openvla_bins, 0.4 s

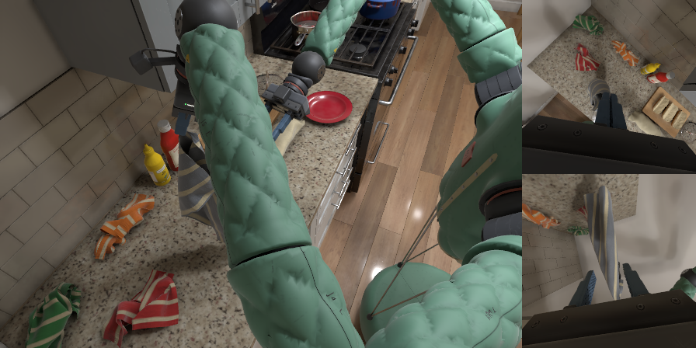R 10 -108 853, -55 81 -18, 78 44 -44, 49. L -150 -89 635, -35 58 73, -4 -79 61, 2. Base. Camera 1366, -8 -64 -76

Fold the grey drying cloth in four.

125 145 115 124 134 143 114 127 131 132 124 111 85 3 128 128 128
